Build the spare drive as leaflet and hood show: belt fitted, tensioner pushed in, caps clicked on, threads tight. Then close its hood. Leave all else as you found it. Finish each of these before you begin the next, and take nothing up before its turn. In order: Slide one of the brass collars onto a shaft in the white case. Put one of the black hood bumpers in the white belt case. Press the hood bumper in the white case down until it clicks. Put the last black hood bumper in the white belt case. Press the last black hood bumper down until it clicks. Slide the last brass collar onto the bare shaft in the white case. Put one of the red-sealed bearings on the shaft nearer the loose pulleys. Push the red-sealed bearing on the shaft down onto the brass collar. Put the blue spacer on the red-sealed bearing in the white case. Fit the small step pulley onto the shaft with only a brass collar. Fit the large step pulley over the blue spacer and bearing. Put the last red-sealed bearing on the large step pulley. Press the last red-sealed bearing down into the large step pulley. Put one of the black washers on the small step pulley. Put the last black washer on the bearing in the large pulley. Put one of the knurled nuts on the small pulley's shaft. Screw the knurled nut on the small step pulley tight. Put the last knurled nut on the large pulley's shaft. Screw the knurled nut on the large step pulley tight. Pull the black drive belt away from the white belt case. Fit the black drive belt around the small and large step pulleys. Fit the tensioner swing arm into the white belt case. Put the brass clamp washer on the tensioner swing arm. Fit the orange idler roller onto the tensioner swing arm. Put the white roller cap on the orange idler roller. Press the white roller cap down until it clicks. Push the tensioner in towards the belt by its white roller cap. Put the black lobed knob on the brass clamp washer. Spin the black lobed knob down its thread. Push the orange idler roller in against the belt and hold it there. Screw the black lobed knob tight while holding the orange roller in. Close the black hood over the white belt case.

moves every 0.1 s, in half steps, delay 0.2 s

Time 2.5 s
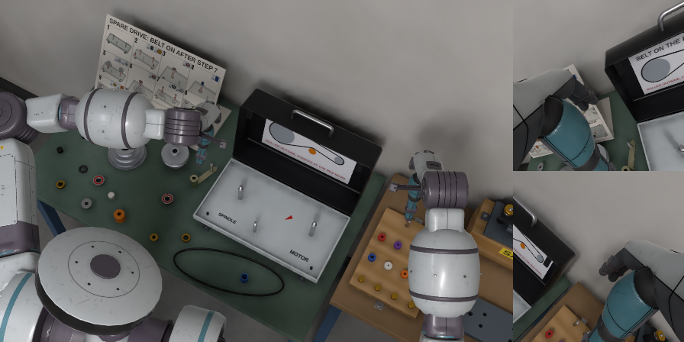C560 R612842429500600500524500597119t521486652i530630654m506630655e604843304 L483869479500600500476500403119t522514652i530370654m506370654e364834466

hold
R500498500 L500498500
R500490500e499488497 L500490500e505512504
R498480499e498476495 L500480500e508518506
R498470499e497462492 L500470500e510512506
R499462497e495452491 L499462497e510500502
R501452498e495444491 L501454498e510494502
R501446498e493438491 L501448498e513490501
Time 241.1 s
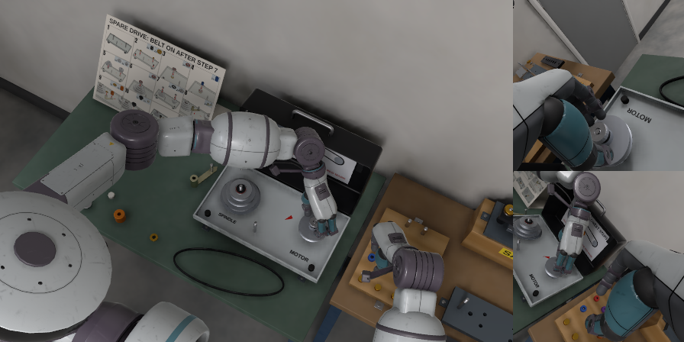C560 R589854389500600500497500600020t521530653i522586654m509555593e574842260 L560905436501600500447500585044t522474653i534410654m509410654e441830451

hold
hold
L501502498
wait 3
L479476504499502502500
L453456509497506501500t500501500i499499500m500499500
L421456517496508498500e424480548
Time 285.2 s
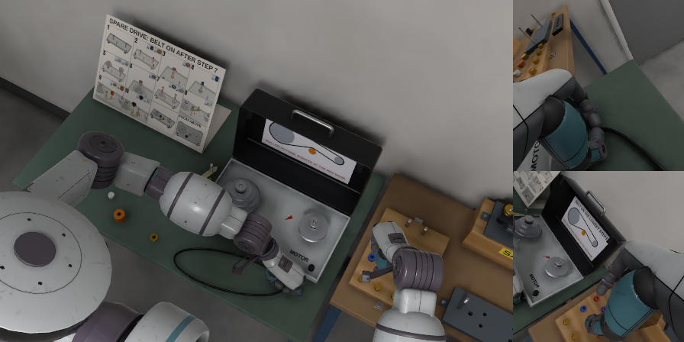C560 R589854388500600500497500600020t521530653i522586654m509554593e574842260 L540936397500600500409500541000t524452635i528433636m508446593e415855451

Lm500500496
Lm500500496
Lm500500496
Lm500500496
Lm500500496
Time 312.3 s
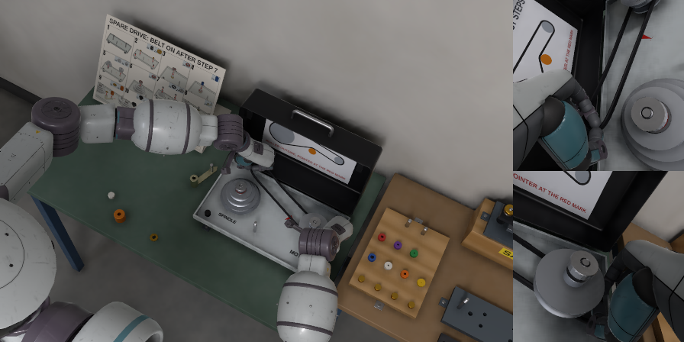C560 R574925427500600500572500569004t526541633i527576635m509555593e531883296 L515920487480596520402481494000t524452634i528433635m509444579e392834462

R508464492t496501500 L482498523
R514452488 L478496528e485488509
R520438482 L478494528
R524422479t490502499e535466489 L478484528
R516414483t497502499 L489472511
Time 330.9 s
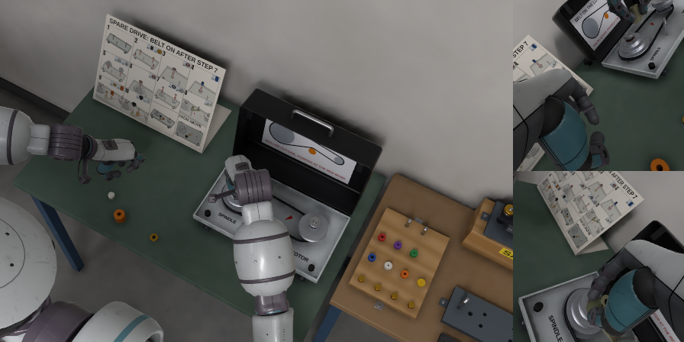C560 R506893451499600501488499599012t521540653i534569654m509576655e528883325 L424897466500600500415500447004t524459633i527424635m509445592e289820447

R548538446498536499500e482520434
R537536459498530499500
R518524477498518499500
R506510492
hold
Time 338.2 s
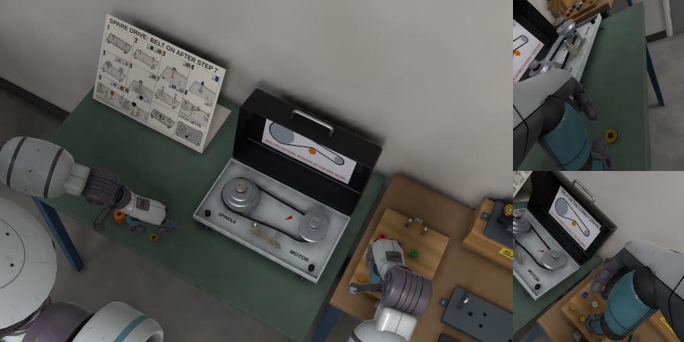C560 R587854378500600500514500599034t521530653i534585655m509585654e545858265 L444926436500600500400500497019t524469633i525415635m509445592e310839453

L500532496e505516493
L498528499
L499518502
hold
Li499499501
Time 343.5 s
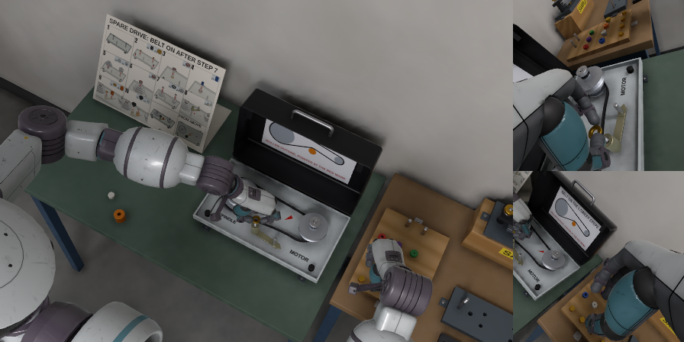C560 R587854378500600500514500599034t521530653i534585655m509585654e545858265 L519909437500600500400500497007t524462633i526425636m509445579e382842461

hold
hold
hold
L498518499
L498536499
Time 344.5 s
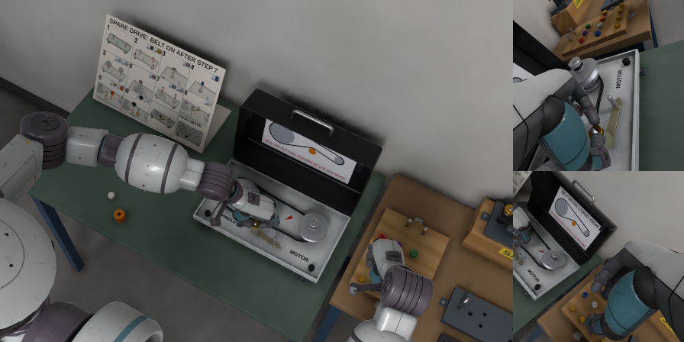C560 R587854378500600500514500599034t521530653i534585655m509585654e545858265 L519917437500600500400500497008t524462633i527425636m509444579e382846459

Li500498500
Lt500502500
Lt500503500i499496500
Lt500506501i499492500m500501504
Lm500500507
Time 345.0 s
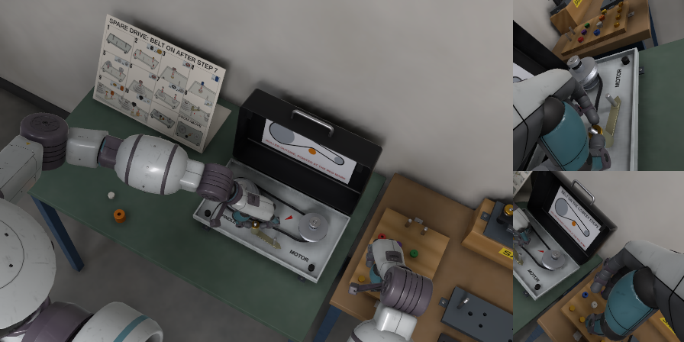C560 R587854378500600500514500599034t521530653i534585655m509585654e545858265 L519917437500600500400500497010t524464633i526423636m509445579e382846459

Lt500502500i500496499m500501509
Lm500500508
Lm500500506
hold
hold
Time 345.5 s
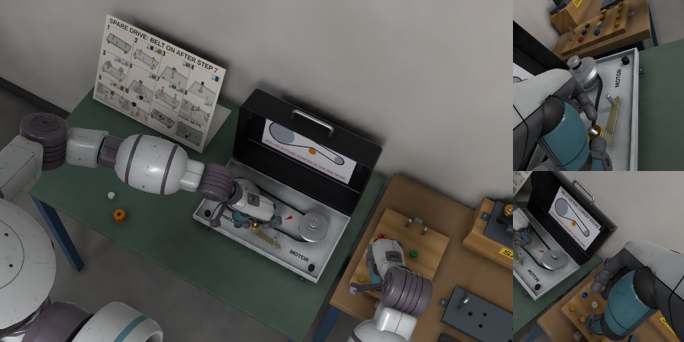C560 R587854378500600500514500599034t521530653i534585655m509585654e545858265 L519917437500600500400500497017t524468633i526416635m509446589e382846459

Lm500500501
hold
L500498500
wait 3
L481472503500510500500t500502500i499498500
L458446507498520499500t500506500i499495500
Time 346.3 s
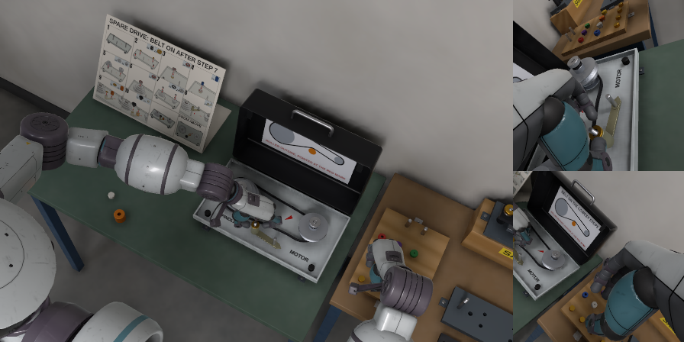C560 R587854378500600500514500599034t521530653i534585655m509585654e545858265 L519917437500600500400500497017t524468633i526416635m509446593e382846459

L425442514498530499500i499494500e430442538
L398466516496536498500e409450532
L383486521496538498500e397460524
L381494522496538498500
L381502520496538500500
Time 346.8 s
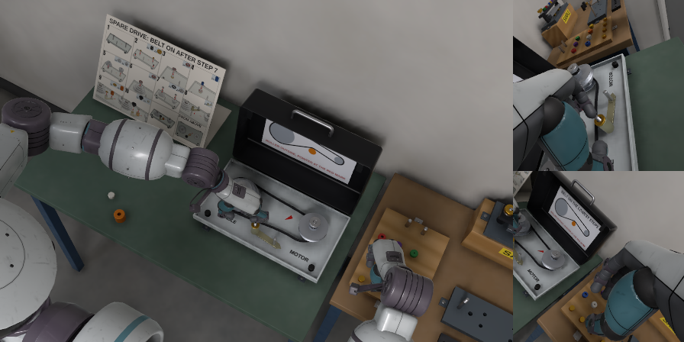C560 R587855378500600500514500599034t521530653i534585655m509585654e545858265 L506908439501600500401501516026t524474633i525410635m509446593e370837465

L383506521497538501500
L383508525497538501500
L382510525497538503500e415488491
L382512525498536504500e420486489
L382512523499536502500e424488486
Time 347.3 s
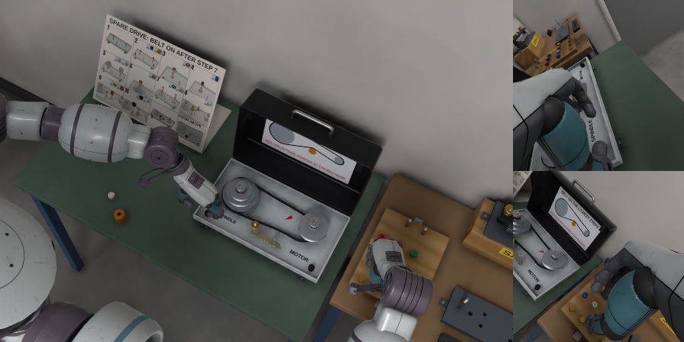C560 R587854378500600500514500599034t521530653i534585655m509585654e545858265 L477908444502600498412502547026t524474633i525409635m509446593e344833466

L383514521501534503500e423490483
L381512520501534503500e425488482
L382512518502534501500e428484481
L385512517502532501500e431482478
L397518514501528503500e443488481
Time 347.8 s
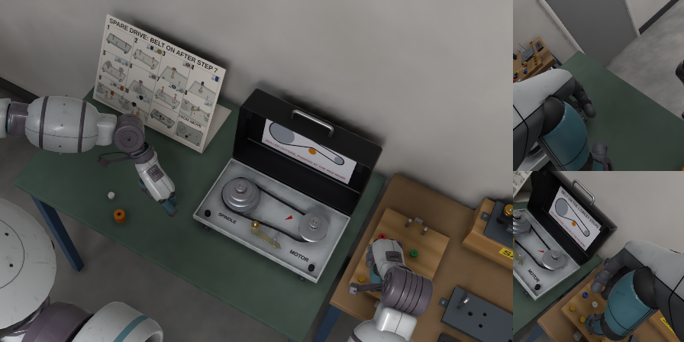C560 R587854378500600500514500599034t521530653i534585655m509585654e545858265 L447912450500600499430501571026t524474633i525409635m509446593e324830462

L417518511501524503500e459492485
L450516505501516503500
hold
hold
hold
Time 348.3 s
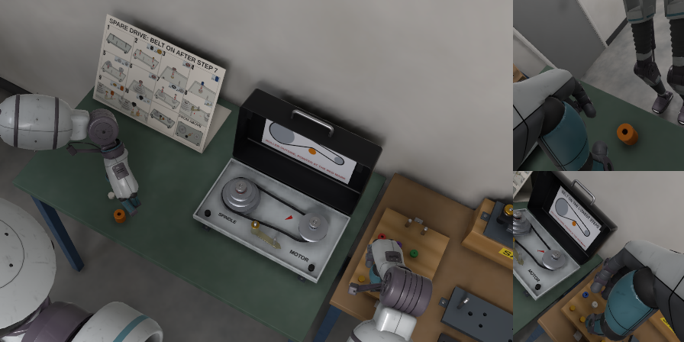C560 R587854378500600500514500599034t521530653i534585655m509585654e545858265 L424915453501600500447500585026t524474633i525409635m509446593e310827458

hold
L492520492
L485540483
L479560476
L481560477
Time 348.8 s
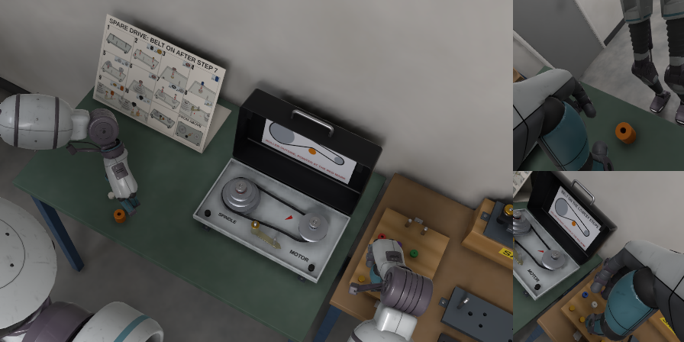C560 R587854378500600500514500599034t521530653i534585655m509585654e545858265 L424916453500600500448500585026t524474633i525409635m509446593e310827458

L485552483
L493540491e502510496
L499530497
L499528497
L498518499
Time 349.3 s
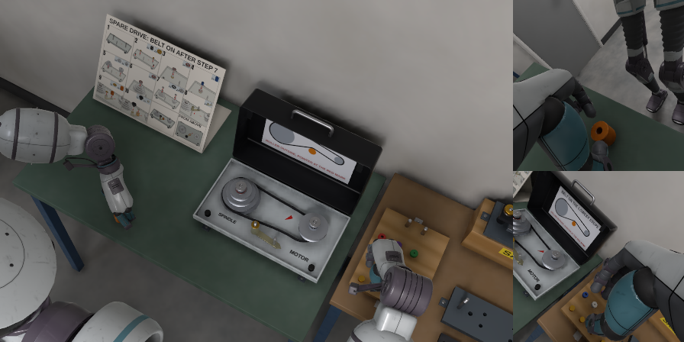C560 R587854378500600500514500599034t521530653i534585655m509585654e545858265 L420929449500600500448500585026t524474633i525409635m509446593e309833455

hold
hold
Lt500498500i500502500
Lt500495500i501505500
hold
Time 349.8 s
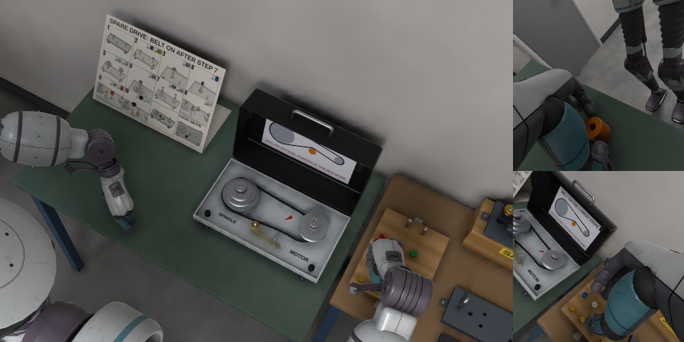C560 R587854378500600500514500599034t521530653i534585655m509585654e545858265 L420933449500600500448500585026t524474633i525409635m509446593e310834455

Li501505500
Lt500498500i500505500
Li500505500
Lt500498500i500505500
Lt500502500i500501500
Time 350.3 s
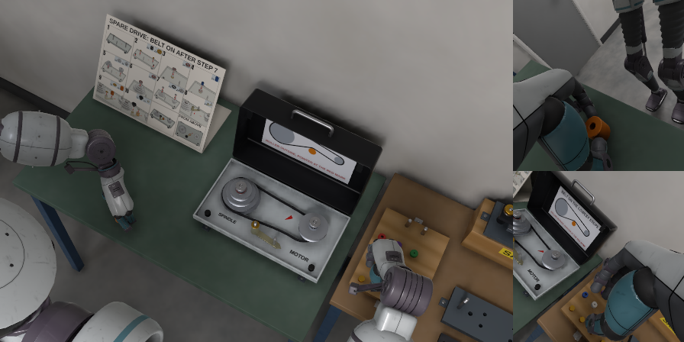C560 R587854378500600500514500599034t521530653i534585655m509585654e545858265 L420933449500600500448500585018t524469633i526416635m509446593e310834455

Lt500499499i500502499m500500499
Lt501496498i501504498m500500496
Lt501493498i501505498
Lm500500496
Lt500494499i501507498m500500496
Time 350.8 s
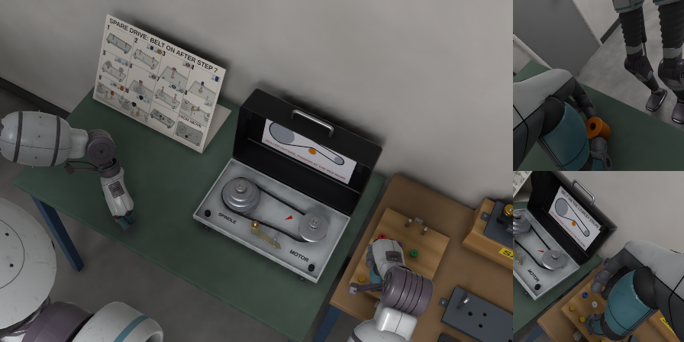C560 R587854378500600500514500599034t521530653i534585655m509585654e545858265 L420933449500600500448500585015t524468633i526419635m509446591e310834455

Lm500500496
Lm500500496
Lm500500496
L503492499
L503476499m500500496
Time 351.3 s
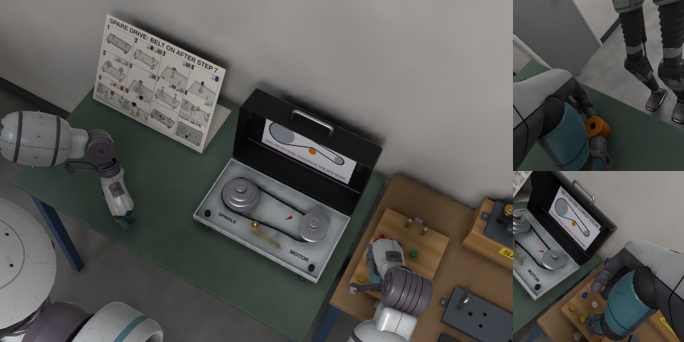C560 R587854378500600500514500599034t521530653i534585655m509585654e545858265 L420933449500600500448500585014t524467633i526419635m509446585e310834455

L519458497500504500500
L547444491497510501500
L578442485497514501500m500499498e567494532
L596446481499514502500e588496539
L605454481498512504500e598500536
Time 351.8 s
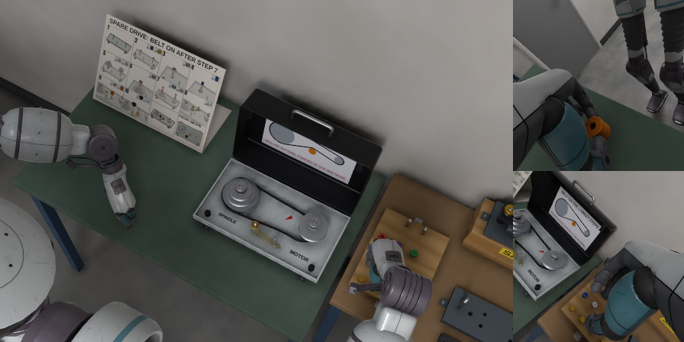C560 R587854378500600500514500599034t521530653i534585655m509585654e545858265 L422927448500600500449500586014t524466633i526419635m509446580e312832457

L608460480497512503500e606506531
L608460484499510502500e609504525
L608464484500510500500e608502521
L610468485500508500500e608502517
L612470486e610502511
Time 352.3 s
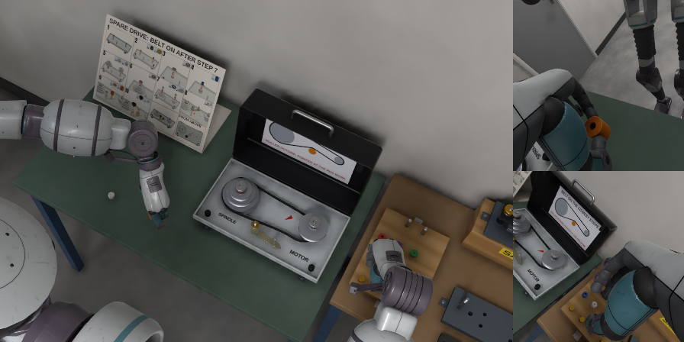C560 R587854378500600500514500599034t521530653i534585655m509585654e545858265 L450914443498600499460500592014t524466633i526419635m509445578e337832465

L613472488500502500500e608500506
L613478488e608500499
L613482488e608500495
L615486489501496498500e606500490
L616492487502494496500e602502484
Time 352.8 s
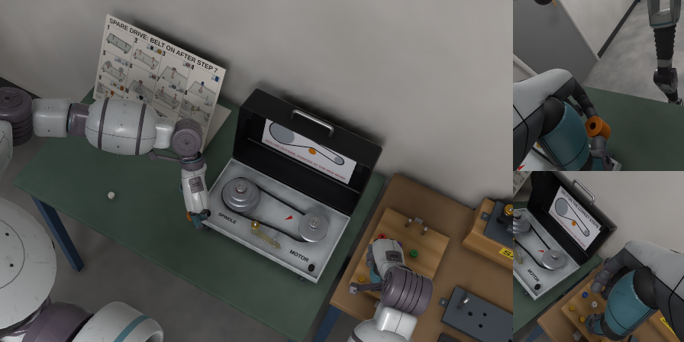C560 R587854378500600500514500599034t521530653i534585655m509585654e545858265 L478907439497600498464501593014t524466633i526419635m509445578e365833467

L615496485502492496500e600504479
L613500484503490497500e599504476
L613504484503488497500e597504471
L613510482503486497500e597504464
L615512483503486497500e595504459
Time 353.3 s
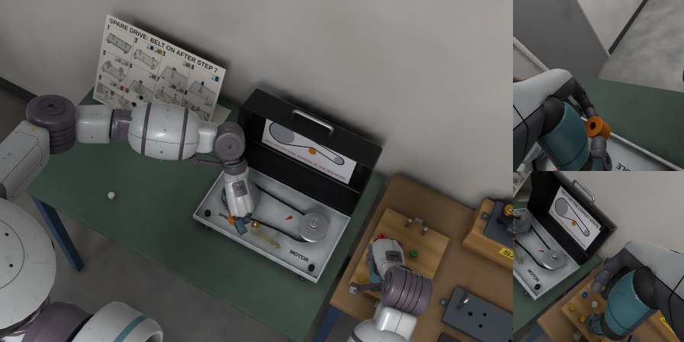C560 R587854378500600500514500599034t521530653i534585655m509585654e545858265 L504904436498600498460501592014t524466633i526419635m509445578e392833462

L602524484503486497500e585510457
L579536487502488496500e566516460
L551532493502490496500
L522518498
hold
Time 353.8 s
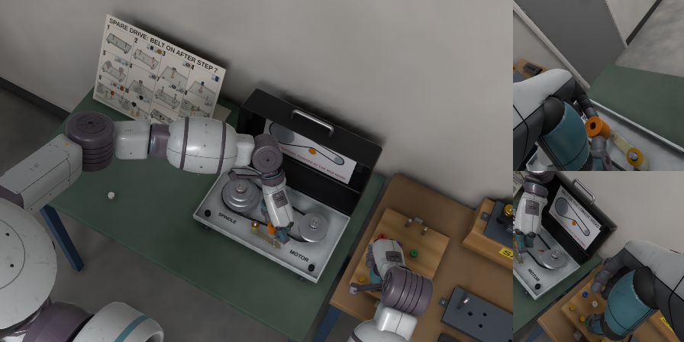C560 R587855378500600500514500599034t521530653i534585655m509585654e545858265 L532908431499600499450500587014t524466633i526419635m509445578e415835452

hold
hold
L490508487
L483516478
L484526480
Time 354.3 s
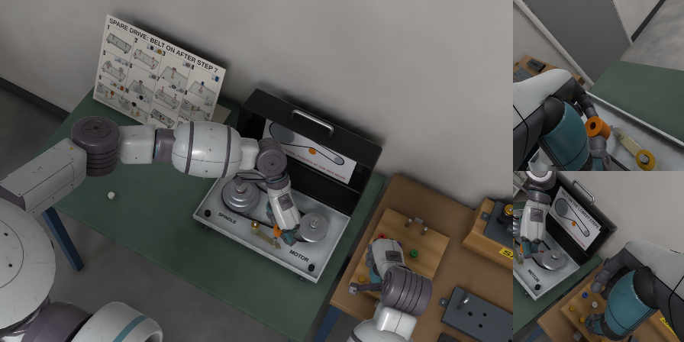C560 R587854378500600500514500599034t521530653i534585655m509585654e545858265 L536911431500600500447500585014t524466633i526419635m509445578e417836450

L492530492
L497534497
L500536500
L502534501
L500530500t501496498i501506498e505508493
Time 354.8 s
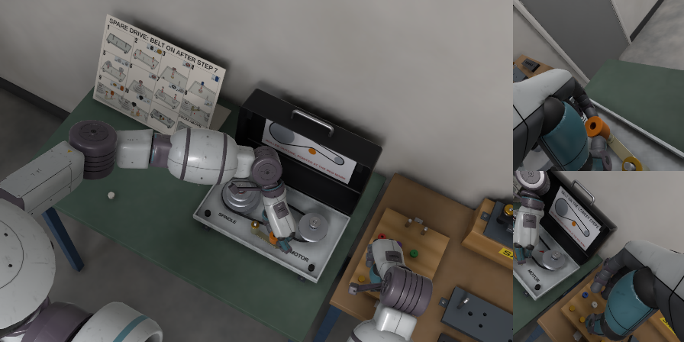C560 R587854378500600500514500599034t521530653i534585655m509585654e545858265 L534918427500600500448500585014t524466633i526419635m509445578e415840449

L498520499t500499499i500502499
Lt500501500i500499500
L500500500
Lt500501500
Lt500501500i500499500
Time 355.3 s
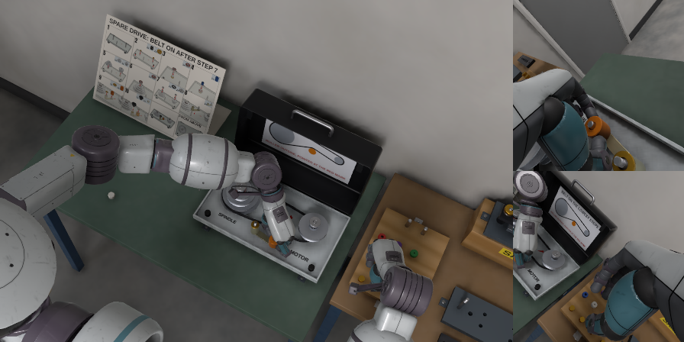C560 R587854378500600500514500599034t521530653i534585655m509585654e545858265 L534924428500600500447500585015t524467633i526418636m509445578e416842448

Lt500504500i500497500
Lt500508500i499492499m500501504
Lt500508500i499492499m500501507
Lt500503500m500500507
Lm500500508
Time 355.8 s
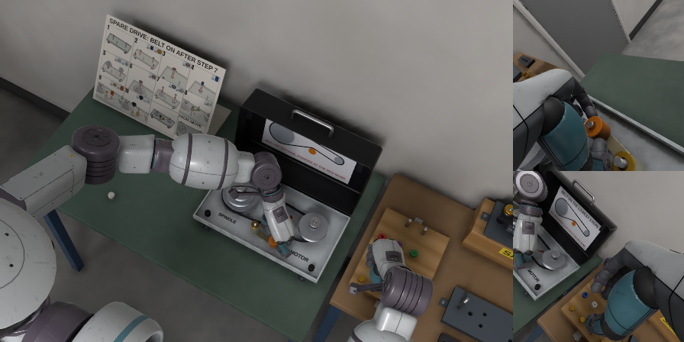C560 R587854378500600500514500599034t521530653i534585655m509585654e545858265 L534924428500600500447500585020t524470633i526415636m509445578e416842448

Lm500500507
Lm500500506
Li500501500
hold
hold
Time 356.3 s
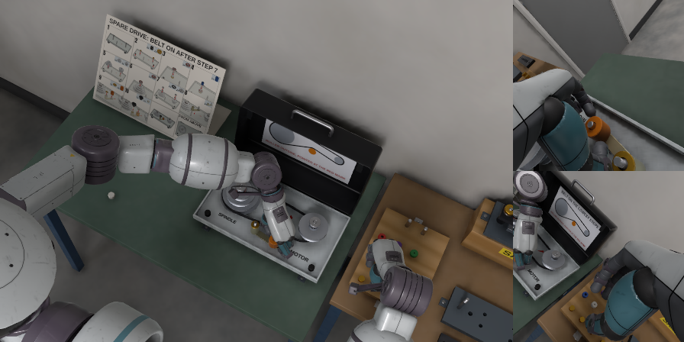C560 R587854378500600500514500599034t521530653i534585655m509585654e545858265 L534924428500600500447500585027t524475633i525408635m509446590e416842448

L495464502500502500500
L487430505499506502500t500498500i500501500m500500501
L459412520498510504500t500495500i501505501
L428428528498514506500t500495500e447460545
L404450538498514506500t500496500i501505500e428468548
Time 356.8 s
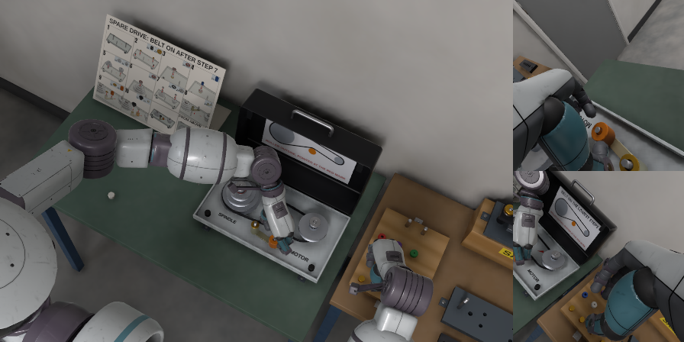C560 R587854378500600500514500599034t521530653i534585655m509585654e545858265 L532915428500600500450500586026t524474633i525410635m509445593e414839450

L395466543498514506500i500502500e421476543
L391482544496514505500t500501499i500502499m500500499e416488536
L391490544498514506500t500502500i499500500m499500500e415492532
L390498545498512506500t500501500e415492528
L389502547498512506500t500498500i500502500m500500499e415494521
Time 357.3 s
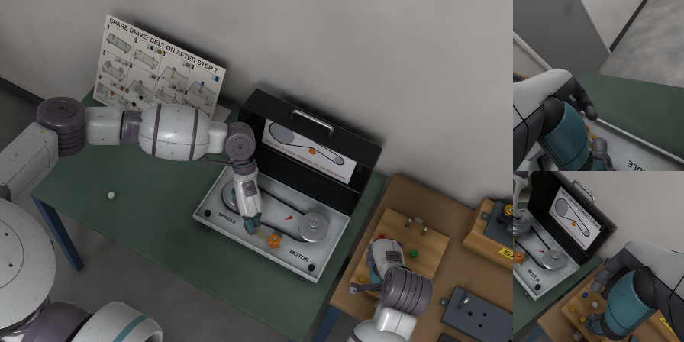C560 R587854378500600500514500599034t521530653i534585655m509585654e545858265 L510905437497600499459499591019t524469633i526415635m509445593e396832461

L389510547498510504500t500499500i500501500m501500500e413496516
L391514548498508504500t500499500e414498514
L391520548498508504500t500499500i500499500m500500501e414498510
L391524548499506502500e413500507
L392526546500504500500e410498502
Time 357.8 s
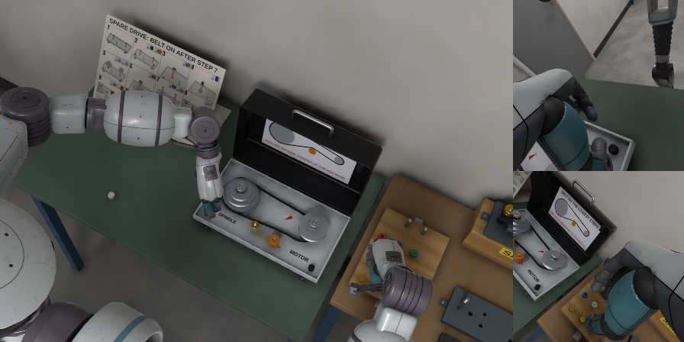C560 R587854378500600500514500599034t521530653i534585655m509585654e545858265 L483906449494600499468499595018t524469633i526416635m509445593e374831467

L390528541500504500500e408500499
L390526537e407500494
L389522534501502498500e404496493
L389518534502500496500e401492487
L386518531500500496500e399490482
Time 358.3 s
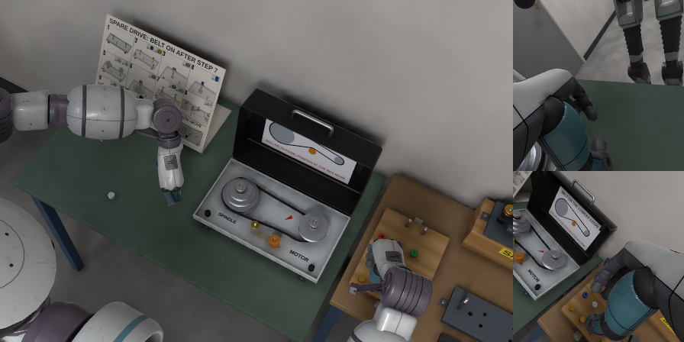C560 R587854378500600500514500599034t521530653i534585655m509585654e545858265 L455912460495600499472499596017t524468633i525416635m509445593e350831467

L385516528500500496500e401490478
L387516527e406488476
L401520520501498498500e419490477
L422518515501498498500
L455512509
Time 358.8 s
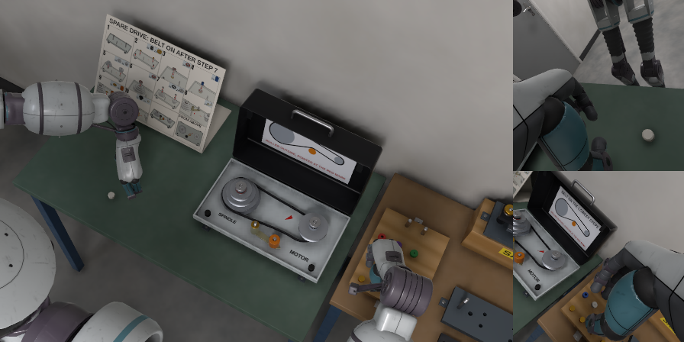C560 R587854378500600500514500599034t521530653i534585655m509585654e545858265 L424917468499600500472500596017t524468633i525416635m509445593e325829463

L485504505
L500500500500500500500
hold
hold
L490522494
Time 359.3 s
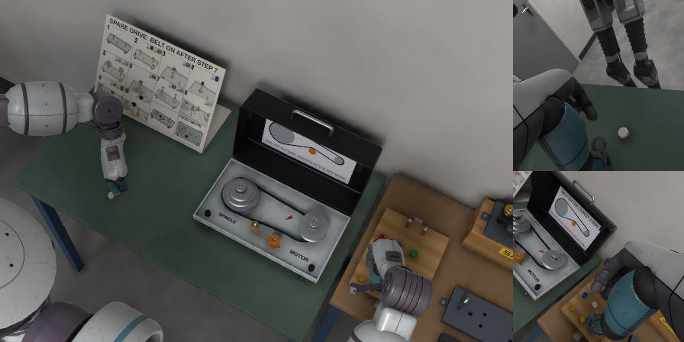C560 R587854378500600500514500599034t521530653i534585655m509585654e545858265 L416919470500600500471500596017t524468633i525416635m509445593e316828460

L479544487
L473562482
L478560486
L485552489e500514494
L493540495
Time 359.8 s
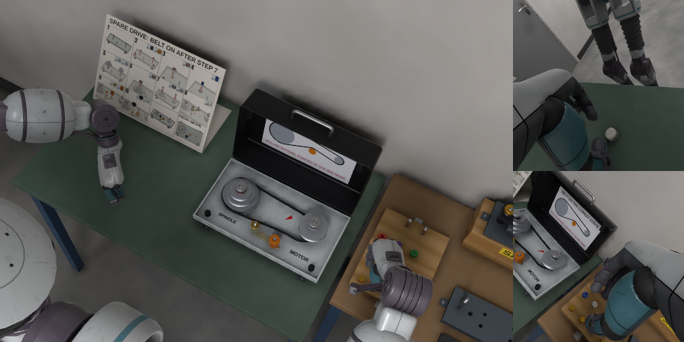C560 R587854378500600500514500599034t521530653i534585655m509585654e545858265 L413926468500600500471500596017t524468633i525416635m509445593e314831458

L498530499
L499530497
L500518500
hold
Li499499502
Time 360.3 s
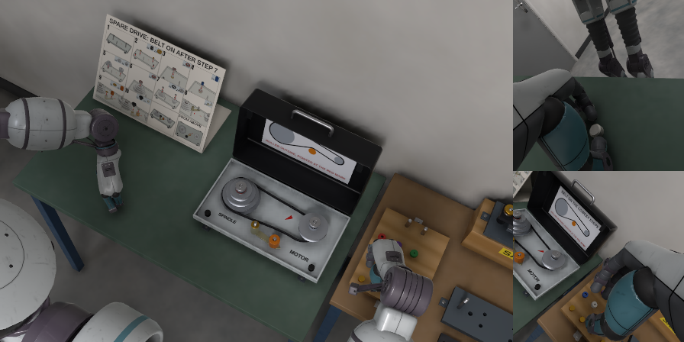C560 R587854378500600500514500599034t521530653i534585655m509585654e545858265 L411936466500600500471500596017t525468633i526416634m509445593e315834457

hold
Lt499501501i499498503
L499510502
L499508502
L498506504t500497501i500501502
Lt500495501i500503502
hold
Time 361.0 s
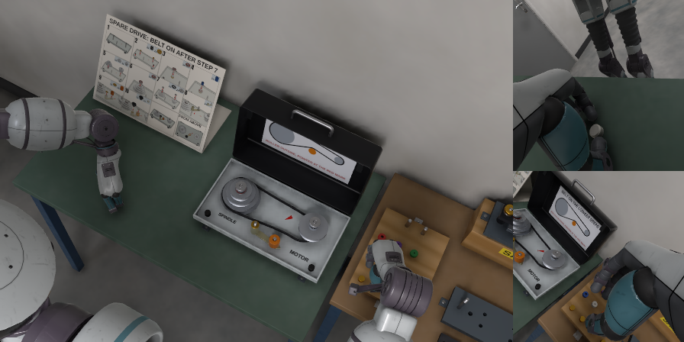C560 R587855378500600500514500599034t521530653i534585655m509585654e545858265 L411936466500600500471500596017t524468633i526417634m509445593e315834457

Li500504501
Lt500498500i501504501
Li501504501
Lt499498500i500504501
Lt500497500i500504501
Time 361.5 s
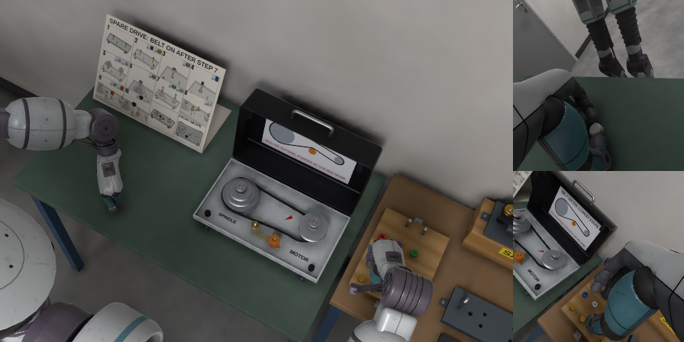C560 R587854378500600500514500599034t521530653i534585655m509585654e545858265 L411936466500600500471500596010t524463633i526421634m509445593e315834457

Li500504501
Lt500501499i500500501
Lt500498498i500502499m500500497
Lt501494497i501505498m500501496
Lt501493498
